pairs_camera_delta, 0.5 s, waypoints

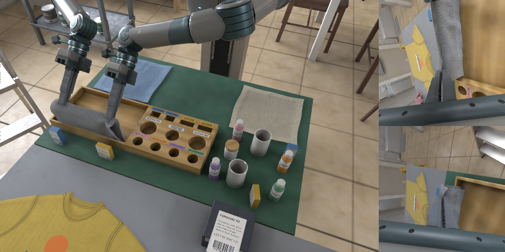R -426 -83 984, -27 96 2, 21 4 98, 5. L -256 -33 944, -28 96 2, 21 4 98, 4. Camera 1579, 2 -65 -76

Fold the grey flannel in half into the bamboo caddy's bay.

R: position x=+9 y=-12 z=+26 rotation rx=-0.1 ry=+0.0 rz=+0.1 grip=+1 | L: position x=+9 y=-11 z=+26 rotation rx=-0.1 ry=+0.0 rz=-0.1 grip=+1
